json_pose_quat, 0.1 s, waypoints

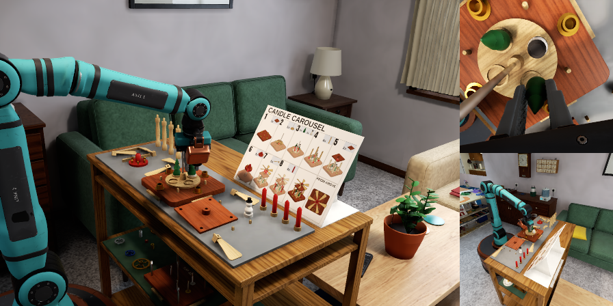R 565 -51 102, 6 13 -99, 91 -41 0, 23. Base. Camera -205 -1133 675, 61 70 -36, 77 -64 4
{"arm": {"position": [0.565, -0.051, 0.102], "rotation": [0.038, -0.837, -0.543, -0.060], "gripper": 0.023}, "base": [0.000, 0.000, 0.000]}

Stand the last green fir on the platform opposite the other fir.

{"arm": {"position": [0.557, -0.049, 0.081], "rotation": [0.037, -0.849, -0.524, -0.060], "gripper": 0.015}}
